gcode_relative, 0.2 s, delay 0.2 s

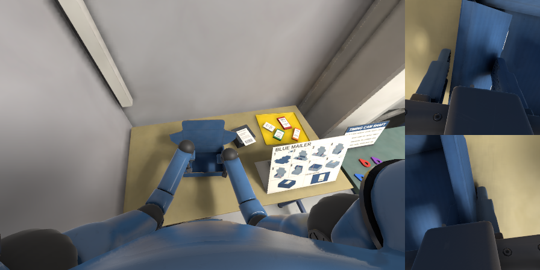R 488 -177 881, 32 -3 -95, -8 -100 0, 13. L 503 51 907, 18 10 -98, -6 -99 -11, 54. Base. Head -6 56. Camera 100 -8 1759, 56 -6 -83, -10 -99 0

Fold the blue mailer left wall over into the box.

T1 G91 G1 X0.2 Y0.0 Z0.4 A0.0 B0.0 C0.0 S7.1
T2 G91 G1 X1.4 Y9.1 Z-0.9 A0.4 B0.0 C0.0 S33.4
